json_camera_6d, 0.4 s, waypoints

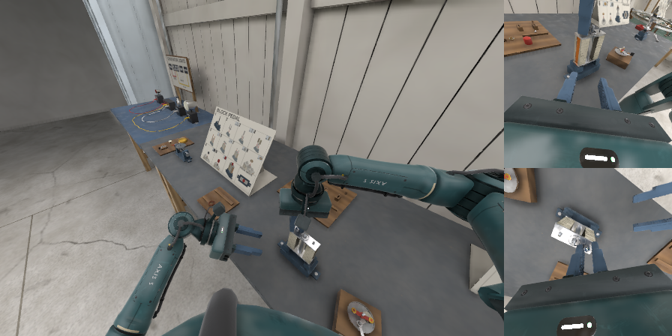R 122 160 457, 1 80 60, -100 -5 8, 15. L 15 210 471, 94 29 17, -5 62 -78, 40. Base. Camera 546, 0 -80 -60
{"right": {"position": [0.122, 0.160, 0.457], "rotation": [-0.098, 0.596, -0.797, -0.995, -0.053, 0.082], "gripper": 0.015}, "left": {"position": [0.015, 0.210, 0.471], "rotation": [0.336, -0.725, -0.601, -0.052, 0.623, -0.781], "gripper": 0.040}, "base": [0.000, 0.000, 0.000]}

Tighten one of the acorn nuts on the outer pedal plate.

{"right": {"position": [0.123, 0.159, 0.457], "rotation": [0.580, 0.487, -0.652, -0.814, 0.350, -0.463], "gripper": 0.015}, "left": {"position": [0.014, 0.210, 0.471], "rotation": [0.336, -0.725, -0.601, -0.052, 0.623, -0.781], "gripper": 0.040}, "base": [0.000, 0.000, 0.000]}
